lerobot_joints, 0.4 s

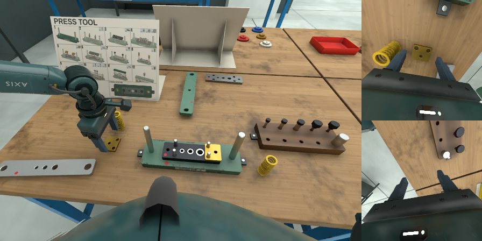R joints 106 106 -88 116 -86 108 -60, 270 -500 1042, 0 -1 -100, 95 -32 0, 76. L joints 107 39 -126 105 -83 62 -43, 446 191 892, 0 0 -100, -97 22 0, 76. Torso joints 400. Base. Head -5 48. Camera 108 -7 1326, 67 -6 -74, -9 -100 0
{"right_j1.pos": 106.2, "right_j2.pos": 105.9, "right_j3.pos": -88.0, "right_j4.pos": 116.2, "right_j5.pos": -86.5, "right_j6.pos": 108.0, "right_j7.pos": -60.5, "right_grip.pos": 69, "left_j1.pos": 107.0, "left_j2.pos": 39.0, "left_j3.pos": -126.4, "left_j4.pos": 104.7, "left_j5.pos": -82.8, "left_j6.pos": 62.3, "left_j7.pos": -43.3, "left_grip.pos": 69, "t1.pos": 399.8, "forward.pos": 0.0, "left.pos": 0.0, "turn_left.pos": 0.0, "pan.pos": -5.0, "tilt.pos": 47.9}

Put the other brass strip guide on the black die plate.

{"right_j1.pos": 106.2, "right_j2.pos": 105.9, "right_j3.pos": -87.9, "right_j4.pos": 116.2, "right_j5.pos": -86.4, "right_j6.pos": 108.1, "right_j7.pos": -60.5, "right_grip.pos": 69, "left_j1.pos": 102.3, "left_j2.pos": 38.9, "left_j3.pos": -125.0, "left_j4.pos": 103.2, "left_j5.pos": -86.3, "left_j6.pos": 61.5, "left_j7.pos": -42.0, "left_grip.pos": 69, "t1.pos": 399.6, "forward.pos": -0.1, "left.pos": 0.2, "turn_left.pos": 0.0, "pan.pos": -5.0, "tilt.pos": 47.9}
